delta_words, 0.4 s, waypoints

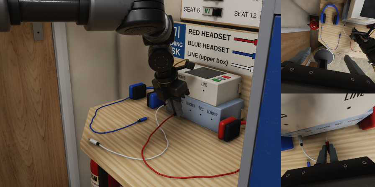R 116 391 867, 29 93 23, 62 0 -78, 11. L -90 82 978, 0 100 0, 55 0 -84, 110. Camera 1166, 0 36 93, 100 0 0

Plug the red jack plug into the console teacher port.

R right 16 down 5 away 12 tipaway 0 close 11 L right 0
